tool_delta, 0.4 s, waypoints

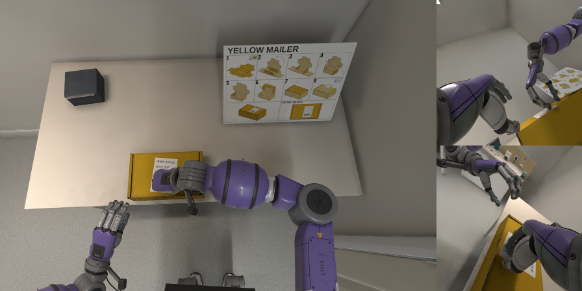R -139 823 135, 9 99 6, -99 8 10, 20, tips 15 31 124, 21 69 126, 4 62 125, -12 63 121. L -267 790 58, 27 41 87, -13 91 -39, 50, tips 15 -14 124, 21 -79 125, 4 -79 125, -12 -79 122. Base. Camera 1721, 1 95 32, 100 -1 0

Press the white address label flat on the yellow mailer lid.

R499489507503500500494t500501500i500487498m500500500 L501500500t500500500i500500500m500500500r500500500 B501500500
